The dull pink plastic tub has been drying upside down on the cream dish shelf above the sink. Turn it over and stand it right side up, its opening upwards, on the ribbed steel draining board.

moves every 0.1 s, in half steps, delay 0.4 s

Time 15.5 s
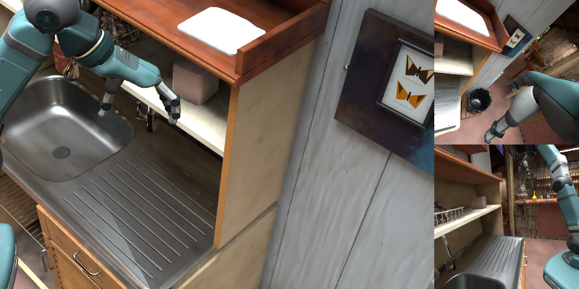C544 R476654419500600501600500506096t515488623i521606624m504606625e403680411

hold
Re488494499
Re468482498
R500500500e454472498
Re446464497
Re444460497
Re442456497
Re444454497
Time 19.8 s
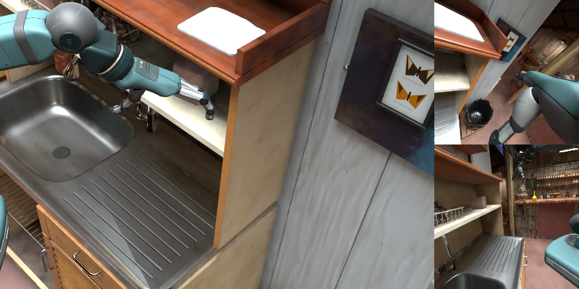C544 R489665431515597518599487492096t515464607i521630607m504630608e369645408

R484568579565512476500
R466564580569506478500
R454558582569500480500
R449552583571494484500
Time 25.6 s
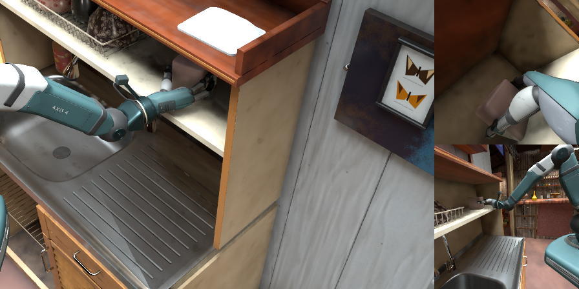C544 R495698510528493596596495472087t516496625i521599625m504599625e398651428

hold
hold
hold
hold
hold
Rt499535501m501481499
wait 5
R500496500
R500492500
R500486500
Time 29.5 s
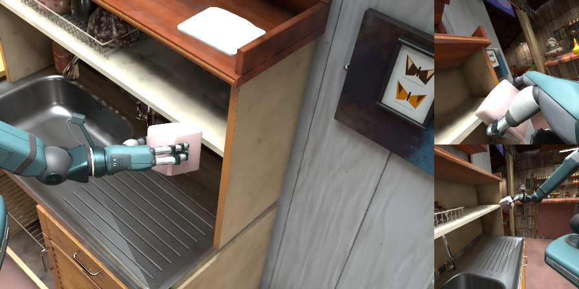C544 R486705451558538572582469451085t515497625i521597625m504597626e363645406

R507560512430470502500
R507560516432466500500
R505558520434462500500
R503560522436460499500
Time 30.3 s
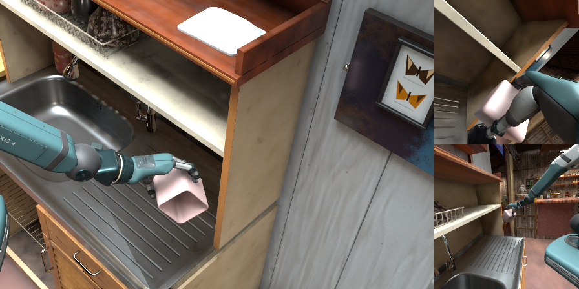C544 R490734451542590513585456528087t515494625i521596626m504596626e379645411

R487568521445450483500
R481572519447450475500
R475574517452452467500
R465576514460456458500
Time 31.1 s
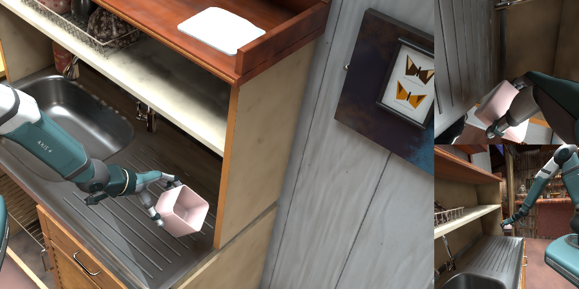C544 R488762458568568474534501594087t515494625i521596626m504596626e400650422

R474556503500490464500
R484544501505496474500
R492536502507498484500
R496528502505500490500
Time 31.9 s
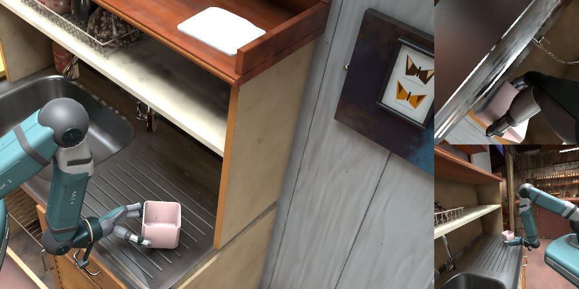C544 R476787461599511489510507599086t516495625i521596626m504596626e436688447

hold
hold
Rt500517503i500483501m500492500
Rt500501500i501500500m501500500
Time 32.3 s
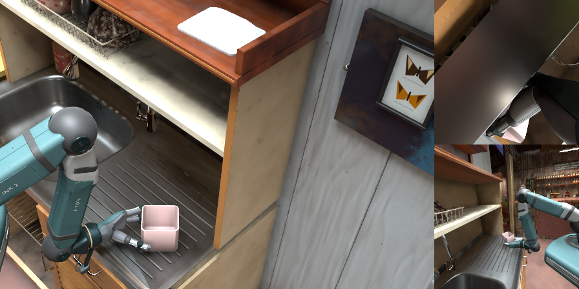C544 R475791461599509489510505599086t516494625i521596626m504596626e438694448

Rt500498499i500502500m500502500
Rt500496498i500503500m500504500
Rt500491496i500512497m500516496
Rt500480489i500524488m500522490
Rt500480489i500519489m500517491
Rt499488492i500514490m500513491
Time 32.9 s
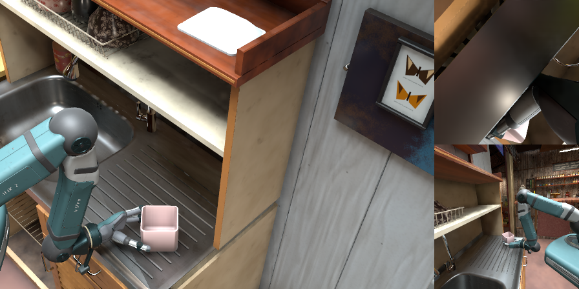C544 R475791461599509489510505599091t515492624i521598625m504598626e438694448

hold
hold
R500498500498500504500
R500494500495500510500
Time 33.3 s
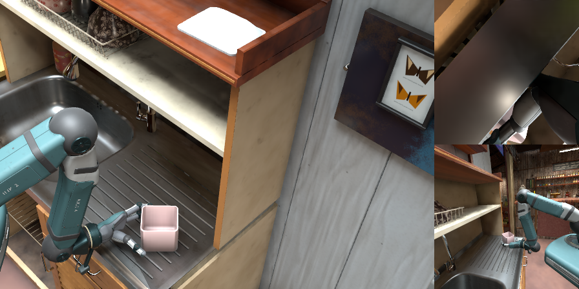C544 R475791461599509489510505599096t516471614i521619615m504619617e438694448

R500486500491500516500
R502482500487500521500
R502478500485500527500t500499500
R500472500482500531500
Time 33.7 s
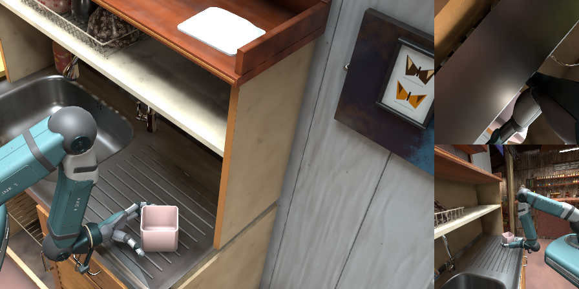C544 R475791461599511489510507599096t515470612i521624612m504625613e438693448

R500466500480500533500
R502458500480500535500
R504446502480500535500
R502434502480500535500
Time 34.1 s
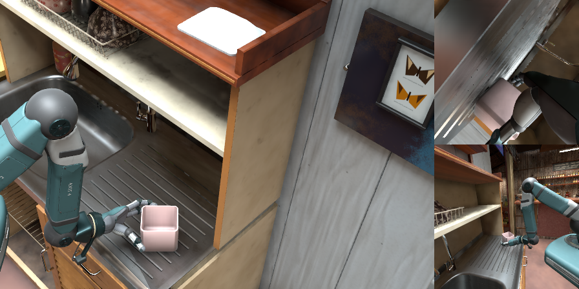C544 R476788461596526487508518598096t515470612i521624612m504625613e430679444

R502418502482500533500
R502402502484502529500
R502400500487502523500
R500410500493500514500
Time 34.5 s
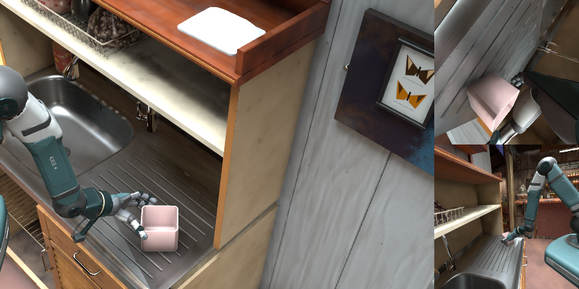C544 R476776461585548481500536593096t515469612i521624612m504625613e407655429

R502428500498500506500
R502448500
R502468500
R502486500
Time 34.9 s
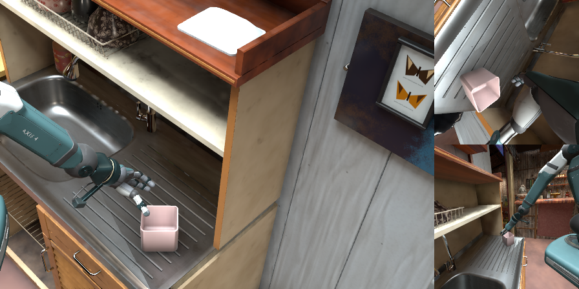C544 R475756461577559476494544590096t515469612i521624612m504625613e387647417

hold
hold
hold
hold
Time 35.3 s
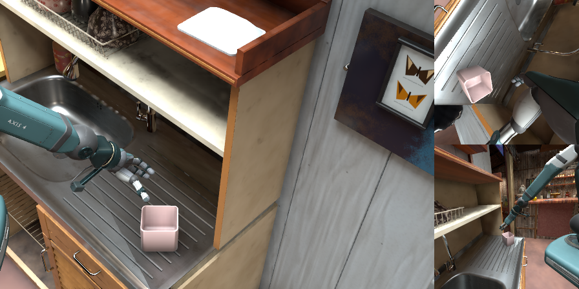C544 R475749461576560476494544590096t515469612i521624612m504625613e382646414

hold
hold
hold
hold
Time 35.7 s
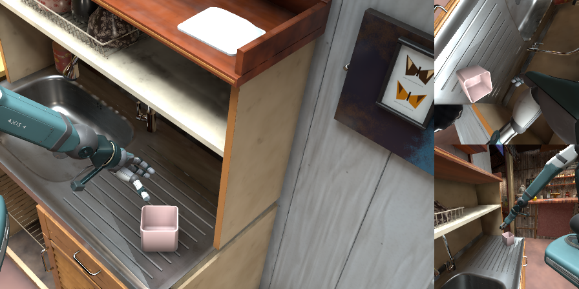C544 R476749461576560476494544590096t515469612i521624612m504625613e382646414

hold
hold
hold
hold
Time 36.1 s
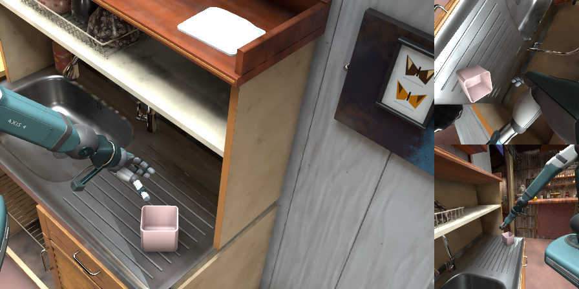C544 R476749461576560476494544590096t515469612i521624612m504625613e382646414

done
